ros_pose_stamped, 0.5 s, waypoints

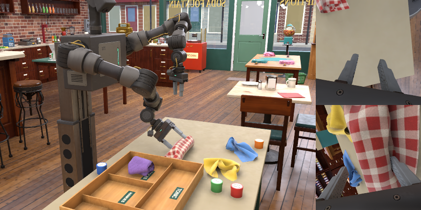R 539 -47 59, 81 1 -58, -58 -1 -81, 82. L 442 207 250, -1 0 -100, -87 49 1, 40. Base. Camera 1024 -1427 657, -38 89 -26, 92 40 0
right_pose: {position: {x: 0.5392, y: -0.0473, z: 0.0592}, orientation: {x: -0.632, y: 0.625, z: -0.323, w: 0.326}}
right_gripper: {position: 0.0820}
left_pose: {position: {x: 0.4422, y: 0.2071, z: 0.2502}, orientation: {x: 0.504, y: -0.864, z: -0.004, w: 0.003}}
left_gripper: {position: 0.0396}
base: {forward: 0.0000, left: 0.0000, turn_left: 0.000}

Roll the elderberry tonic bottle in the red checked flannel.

right_pose: {position: {x: 0.5249, y: -0.0466, z: 0.0729}, orientation: {x: -0.635, y: 0.629, z: -0.313, w: 0.320}}
left_pose: {position: {x: 0.4423, y: 0.2070, z: 0.2502}, orientation: {x: 0.504, y: -0.864, z: -0.004, w: 0.003}}
